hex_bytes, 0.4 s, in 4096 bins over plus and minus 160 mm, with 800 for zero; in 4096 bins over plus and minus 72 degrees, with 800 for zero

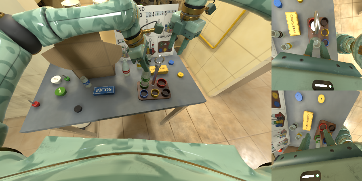R 181 257 376, -1 100 0, 57 1 -82, 46. L 50 303 309, 40 91 -8, -19 0 -98, 23. Base. Camera 470, 0 86 51, 100 0 0

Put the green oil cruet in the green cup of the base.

80080080080080080095C7B77E7864800800800FF3800800800
